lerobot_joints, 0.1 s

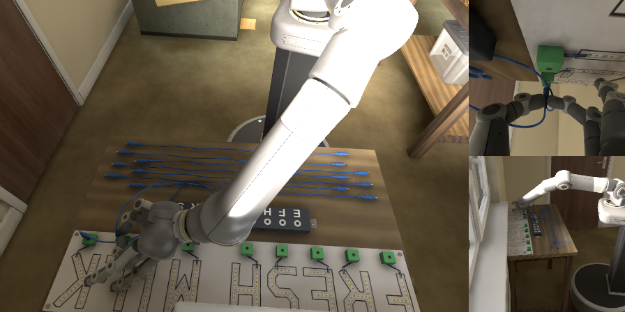R joints -21 75 -39 71 -48 44 12, 791 -242 55, 24 -82 -52, 96 29 -2, 2, tips 0 -15 159, 30 95 176, 0 10 162, -30 94 176. Torso joints 767. Base. Camera 892 53 645, -54 -19 -82, -35 94 2
{"j1.pos": -20.7, "j2.pos": 74.9, "j3.pos": -38.7, "j4.pos": 70.6, "j5.pos": -48.0, "j6.pos": 43.6, "j7.pos": 11.8, "grip.pos": 2, "thumb_x.pos": 0.0, "thumb_y.pos": -15.3, "thumb_z.pos": 159.4, "index_x.pos": 30.3, "index_y.pos": 94.7, "index_z.pos": 176.5, "middle_x.pos": 0.0, "middle_y.pos": 10.3, "middle_z.pos": 161.7, "ring_x.pos": -30.3, "ring_y.pos": 94.1, "ring_z.pos": 176.4, "t1.pos": 767.4, "forward.pos": 0.0, "left.pos": 0.0, "turn_left.pos": 0.0}

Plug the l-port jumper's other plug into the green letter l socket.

{"j1.pos": -19.5, "j2.pos": 73.3, "j3.pos": -37.2, "j4.pos": 71.2, "j5.pos": -47.3, "j6.pos": 42.8, "j7.pos": 10.5, "grip.pos": 0, "thumb_x.pos": 0.0, "thumb_y.pos": -1.3, "thumb_z.pos": 150.4, "index_x.pos": 30.3, "index_y.pos": 93.8, "index_z.pos": 176.4, "middle_x.pos": 0.0, "middle_y.pos": -10.7, "middle_z.pos": 147.7, "ring_x.pos": -30.3, "ring_y.pos": 93.4, "ring_z.pos": 176.2, "t1.pos": 767.5, "forward.pos": 0.0, "left.pos": 0.0, "turn_left.pos": 0.0}
